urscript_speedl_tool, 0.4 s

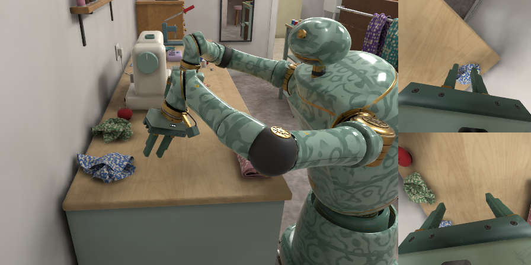R -66 430 1071, -25 97 -1, 97 25 5, 95. L -123 449 762, -43 90 1, -79 -37 -49, 30. Base. Camera 686, 0 46 89, 100 0 0

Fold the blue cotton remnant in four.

speedl(in_tool([0.000, 0.000, 0.000, 0.00, 0.00, 0.00]), a=5) # right
rq_move(36) # right
speedl(in_tool([-0.035, -0.011, 0.028, -0.13, -0.08, -0.65]), a=5) # left
rq_move(186) # left
set_base([0.000, 0.000, 0.000])
